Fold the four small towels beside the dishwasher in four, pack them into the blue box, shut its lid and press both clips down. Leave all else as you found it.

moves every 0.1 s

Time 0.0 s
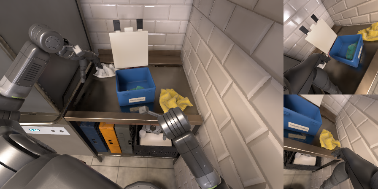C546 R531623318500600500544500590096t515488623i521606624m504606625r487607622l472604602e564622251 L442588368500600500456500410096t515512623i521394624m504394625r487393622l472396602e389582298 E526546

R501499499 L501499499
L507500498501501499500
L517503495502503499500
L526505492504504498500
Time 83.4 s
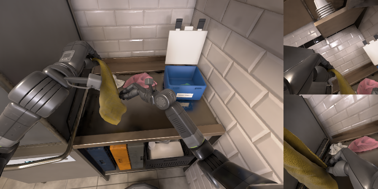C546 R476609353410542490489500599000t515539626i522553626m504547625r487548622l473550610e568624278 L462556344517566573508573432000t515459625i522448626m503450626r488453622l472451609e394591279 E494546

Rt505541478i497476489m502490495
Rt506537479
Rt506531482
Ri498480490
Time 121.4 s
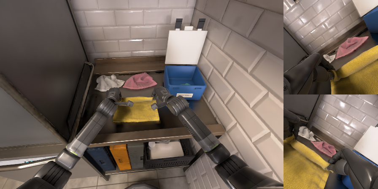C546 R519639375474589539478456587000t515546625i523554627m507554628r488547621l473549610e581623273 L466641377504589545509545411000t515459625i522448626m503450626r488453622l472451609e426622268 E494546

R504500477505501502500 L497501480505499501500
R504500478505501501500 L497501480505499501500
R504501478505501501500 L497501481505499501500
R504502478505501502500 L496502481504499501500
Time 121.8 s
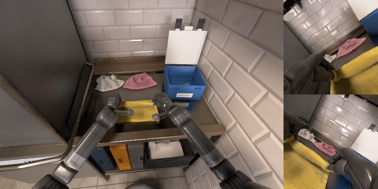C546 R520640366473585545480449584000t515546625i523554627m507554628r488547621l473549610e582627262 L466641369503586552509551415000t515459625i522448626m503450626r488453622l472451609e425626259 E494546

R504503478504501501500 L496503481504499501500
R504504478503500501500 L497504481504499501500
R505505479504500501500 L497504482504499501500
R505506479504501501500 L497504483503499501500
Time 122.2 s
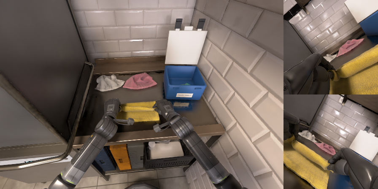C546 R521642357471582550482444581000t515546625i523554627m507555628r488547621l473549610e583630251 L467643361503582556510556418000t515459625i522448626m503450626r488453622l472451609e425630249 E494546

R504505480503501501500 L497505483503499501500
R504504485 L496504487
R504502490502500500500 L496503492501499501500
R503501495 L496501498501499501500
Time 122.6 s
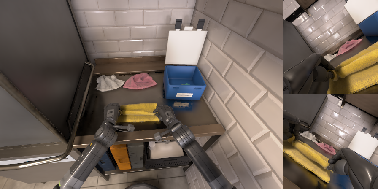C546 R521644351471580552482442579000t515546625i523554627m507555628r488547621l473549610e582631242 L467644356502581559510558419000t515459625i522448626m503450626r488453622l472451609e425631243 E494546

hold
hold
L495500501
R503498502 L495500502
R502495506499501500500 L495497507499498502500
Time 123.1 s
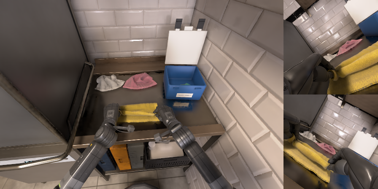C546 R521644351471580552482442579000t515546625i523554627m507555628r488547621l473549610e582631241 L467644356503581559510558419000t515459625i522448626m503450626r488453622l472451609e426631242 E494546

R502491512497501499500 L495493512498497502500
R501487518496500499500 L496490517496497503500
R501484522495500498500 L496487520495497503500
R501484523495501498500 L496486522495496503500
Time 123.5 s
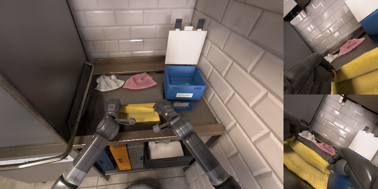C546 R521639357473584548482447583000t515546625i523554627m507555628r488547621l473549610e582630252 L467640362499584555511555417000t515459625i522448626m503450626r488453622l472451609e428630250 E494546

R500484523495501498500e502492534 L495487522496496503500e502490530
R500485523495501498500 L495489522496496503500e495486532
R500488524494500498500 L495493522496497503500e492484532
R500492526494500499500 L494496523e492484528
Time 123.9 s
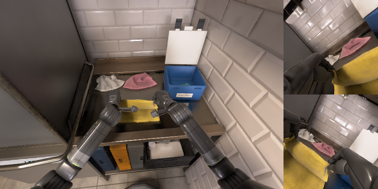C546 R520634367475588541481454587000t515546625i523554627m507555628r488547621l473549610e581626266 L466636371493587549513550414000t515459625i522448626m503450626r488453622l472451609e427625263 E494546

R501494527495500499500 L493499524498499501500e496486523
R500496527495499498500 L492501525498499500500e501489520
R500497527494499498500 L493503524e504490518
R501498526495500498500 L493505524
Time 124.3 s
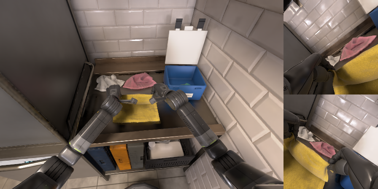C546 R518634378477592532479463590000t515546625i523554627m507555628r488547621l473549610e578621279 L465636381493588547513548413000t515459625i522448626m503450626r488453622l472451609e427620272 E494546

R501499526496500499500 L492507524
R501503524496500499500 L492510522501499501500
R501504524497500499500 L492512521502499501500
R501505524498500499500 L491514522503499501500
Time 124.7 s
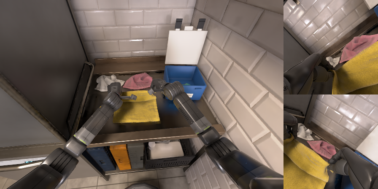C546 R517636389478594527478469592000t515546625i523554627m507555628r488547621l473549610e574616288 L464640391493587548513549414000t515459625i522448626m503450626r488453622l472451609e431617277 E494546

R501505523498500499500 L491513521504499502500
R503503518499500499500 L492511516
R503501512 L492508510502499501500
L493504504501499501500
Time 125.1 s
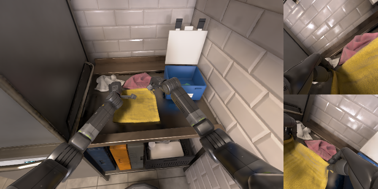C546 R516639396479595524478471593000t515546625i523555627m507555628r488547621l473549610e570612293 L463645398493585552513553416000t515459625i523448626m503450626r488453622l472451609e435615280 E494546

R504497502
hold
hold
Li496524489
Lt503472487i497515493m501504496r499495500l499495501
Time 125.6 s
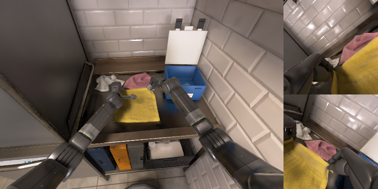C546 R516639397479595525478471593000t515546625i523555627m507555628r488547621l473549610e570612294 L463645398493585553513553416000t515459625i522448626m503450626r488453622l472451609e435615281 E494546

Lt501495496i498500498m501493499r500491500l499487501
Lt500511499i499488500m501486500r499480502l500484500
Lt500515499i500486500m501487500r500485501
Lt500515500i500488499m500489500r500490499
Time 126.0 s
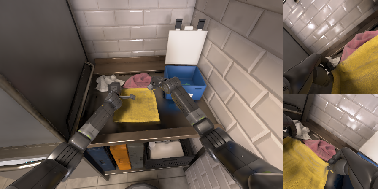C546 R518638397479595525478471593000t515546625i523554627m507555628r488547621l473549610e570612294 L461646398491585552513553416017t515468624i521436626m504437625r487435623l472436610e435615281 E494546

Lt500508500i500495499m500496500l501496500
Lt500501500i500500499l501497500
Li500502500m500501500
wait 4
L499498500
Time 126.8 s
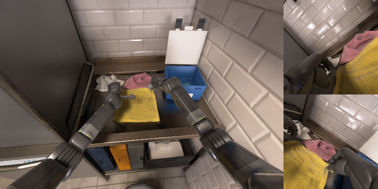C546 R518638397479595525478471593000t515546625i523554627m507555628r488547621l473549610e570612294 L461645399491585552513553416022t515472624i521435625m504434625r487434621l473432610e435615281 E494546

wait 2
L500499499
hold
L499499499
L495498498499499500500
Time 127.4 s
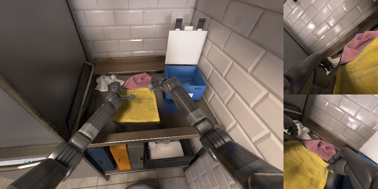C546 R518638397479595525478471593000t515546625i523554627m507555628r488547621l473549610e570612294 L461645399491585552513553416022t515472624i521435625m504434625r487434621l473432610e435614281 E494546

L490498497498499500500
L485498496497498499500
L481497495496497499500
L484494496495497499500
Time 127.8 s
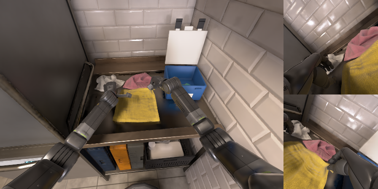C546 R518638397479595525478471593000t515546625i523554627m507555628r488547621l473549610e570612294 L454645397491588547517548414022t515472624i521435625m504434625r487434621l473432610e431614280 E494546

L489491498494498499500
L494487501491499498500
L499484502488499498500
L502482502487500498500
